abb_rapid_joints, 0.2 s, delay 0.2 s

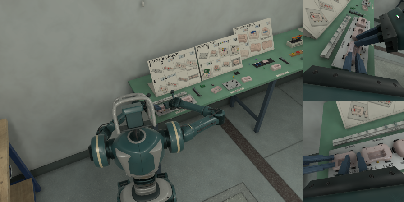R joints 80 74 -89 120 -127 48 48, 517 -282 863, 68 18 -71, 22 -98 -4, 22. L joints 57 -1 -61 79 -122 52 -9, 507 -211 863, 26 -79 -56, -95 -31 0, 12. Torso joints 286. Base. Camera -866 30 2242, 72 -10 -68, -19 -98 -6
T_ROB_R: MoveAbsJ [79.7,73.7,-88.5,119.6,-126.6,47.9,47.7], vmax, fine, tool0;
T_ROB_R: g_MoveTo 22.2;
T_ROB_L: MoveAbsJ [56.8,-0.7,-60.9,79.1,-122.4,51.9,-9.2], vmax, fine, tool0;
T_ROB_L: g_MoveTo 11.9;
Set_torso [286.3];
Set_base [0.0,0.0,0.0];

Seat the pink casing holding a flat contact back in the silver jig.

T_ROB_R: MoveAbsJ [79.5,74.2,-88.6,120.0,-126.7,47.7,47.7], vmax, fine, tool0;
T_ROB_R: g_MoveTo 22.3;
T_ROB_L: MoveAbsJ [56.9,-0.8,-61.0,78.7,-122.3,52.1,-9.3], vmax, fine, tool0;
